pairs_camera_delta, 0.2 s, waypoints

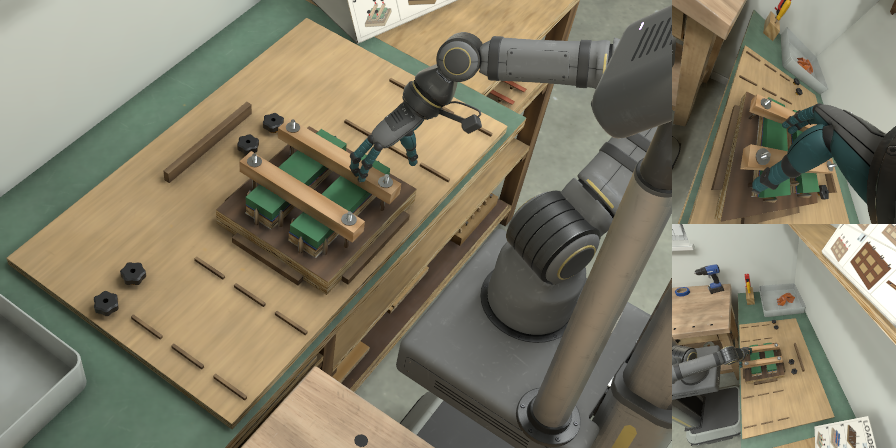R 79 -89 1581, -6 63 77, -92 26 -29, 78, tips 13 -7 104, 17 83 105, 3 84 105. Base. Camera 1326, 6 -63 -78

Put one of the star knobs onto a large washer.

position x=-59 y=+54 z=-61 rotation rx=-0.4 ry=+6.2 rz=+7.6 grip=-25 thumb thumb_x=+0 thumb_y=+12 thumb_z=+0 index index_x=+0 index_y=-12 index_z=+0 middle middle_x=+0 middle_y=-12 middle_z=+0 | base forward=+0 left=+0 turn_left=+0.0
